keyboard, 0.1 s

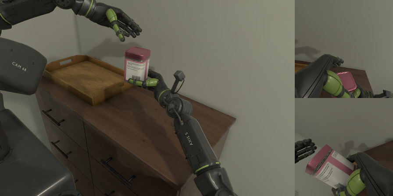R -26 328 681, -93 -9 36, 36 3 93, 68, tips 10 6 124, 20 88 125, 5 89 125, -12 47 115, -26 53 107. L -48 176 680, 71 64 -30, -39 0 -92, 96, tips 15 12 123, 21 -106 124, 4 -106 125, -13 -106 122, -27 -101 104. Camera 1338, 2 53 85, 100 -5 0

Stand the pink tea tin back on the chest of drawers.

R> x15 L> a1 f17 w4 k1 j1
